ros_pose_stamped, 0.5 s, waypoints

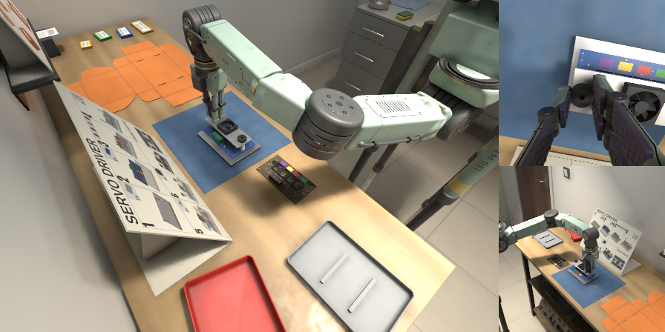R 598 -435 80, 0 0 -100, -25 97 0, 23. Base. Camera 870 101 564, -38 -50 -78, -80 60 1
pose: {position: {x: 0.5984, y: -0.4350, z: 0.0799}, orientation: {x: -0.128, y: 0.992, z: 0.000, w: 0.001}}
gripper: {position: 0.0233}
base: {forward: 0.0000, left: 0.0000, turn_left: 0.000}

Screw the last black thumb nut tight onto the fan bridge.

pose: {position: {x: 0.5985, y: -0.4352, z: 0.0800}, orientation: {x: 0.144, y: 0.990, z: 0.000, w: 0.001}}
gripper: {position: 0.0145}
